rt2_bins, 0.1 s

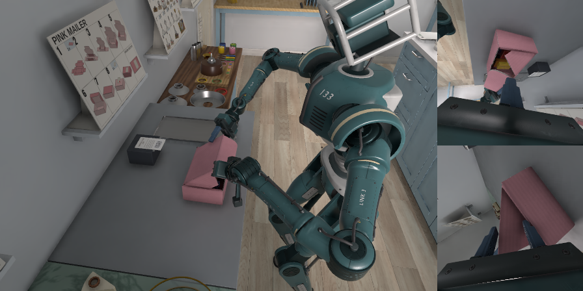R 452 -118 113, 48 78 -40, -44 -18 -88, 54. L 427 136 192, 30 -68 -67, 94 7 34, 0. Base. Camera 440 847 869, 0 -78 -62, -100 0 0

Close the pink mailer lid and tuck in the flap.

0 128 128 128 128 128 128 130 121 113 127 135 130 128 255 128 128 128
